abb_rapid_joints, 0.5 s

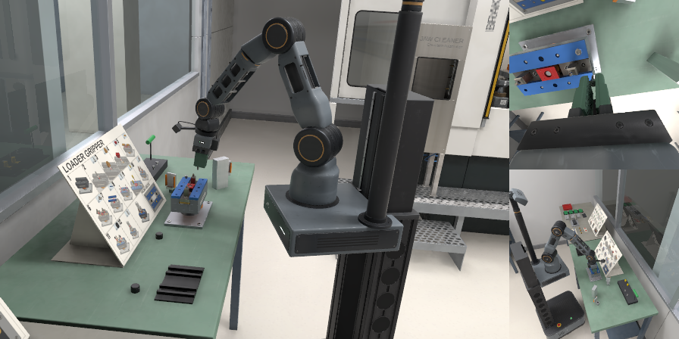R joints 41 19 123 6 31 -29, 365 -254 1012, 14 -5 -99, -30 -95 1, 9. Torso joints 591. Base. Camera 512 1152 1516, -22 -91 -34, -98 21 6
MoveAbsJ [41.3,18.9,122.8,6.1,30.7,-28.9], vmax, fine, tool0;
g_MoveTo 8.6;
Set_torso [591.3];
Set_base [0.0,0.0,0.0];

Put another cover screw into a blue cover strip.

MoveAbsJ [40.2,18.7,128.6,7.1,25.6,-29.9], vmax, fine, tool0;
g_MoveTo 0.5;
